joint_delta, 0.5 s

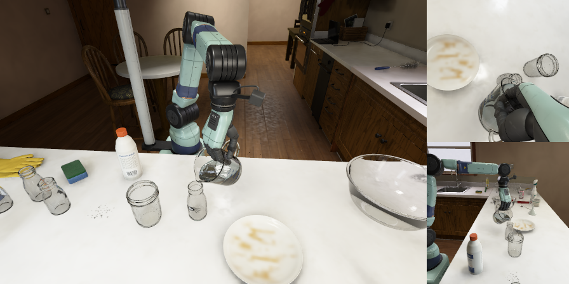R joints 34 20 -38 77 9 86 65, 275 -428 193, 39 39 -84, -60 -58 -55, 0, tips 26 67 103, 19 78 126, 3 67 126, -12 68 121, -28 76 108. Camera 291 -930 554, -12 83 -55, 99 12 -3

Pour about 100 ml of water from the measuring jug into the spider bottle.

R579525512452591571441500t499513485i502490500m501487495r500498499l500499500
